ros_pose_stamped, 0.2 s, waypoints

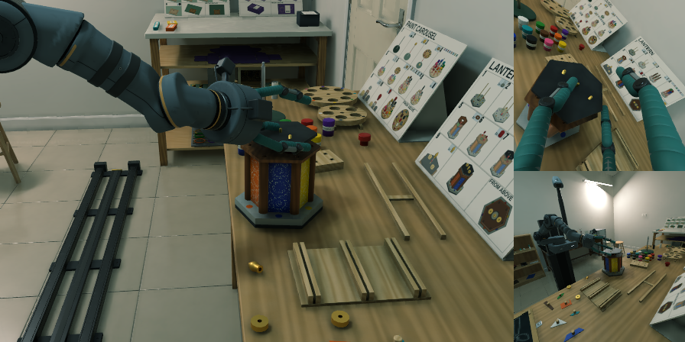R 727 134 1021, 74 58 -35, 38 7 92, 85. Base. Camera 569 -766 1360, 9 90 -43, 100 -10 0
pose: {position: {x: 0.7270, y: 0.1343, z: 1.0209}, orientation: {x: 0.425, y: 0.704, z: 0.533, w: 0.201}}
gripper: {position: 0.0854}
base: {forward: 0.0000, left: 0.0000, turn_left: 0.000}

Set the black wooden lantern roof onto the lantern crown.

pose: {position: {x: 0.7270, y: 0.1343, z: 1.0160}, orientation: {x: 0.425, y: 0.704, z: 0.533, w: 0.200}}
gripper: {position: 0.0792}
base: {forward: 0.0000, left: 0.0001, turn_left: 0.000}
